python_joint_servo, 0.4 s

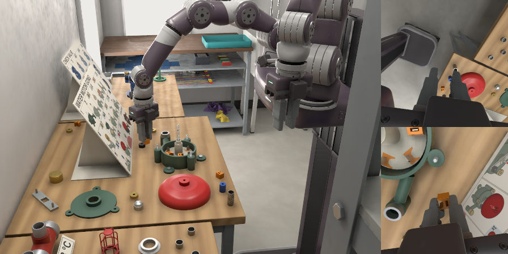R joints -14 59 14 68 0 38 -112, 543 -71 930, 1 0 -100, 81 59 1, 18. L joints 50 -13 17 134 1 41 53, 205 355 1161, 1 -1 -100, 97 24 1, 23. Torso joints 830. Base. Camera 520 1151 1545, -10 -90 -43, -99 12 -1
right.servo_j([-0.239, 1.037, 0.249, 1.188, -0.003, 0.657, -1.955])
right.gripper.move(0.018)
left.servo_j([0.869, -0.220, 0.300, 2.334, 0.018, 0.724, 0.934])
left.gripper.move(0.023)
torso.move(0.830)
base.move(0.000, 0.000, 0.000)

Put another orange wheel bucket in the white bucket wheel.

right.servo_j([-0.263, 0.939, 0.277, 1.270, -0.001, 0.643, -1.208])
right.gripper.move(0.000)
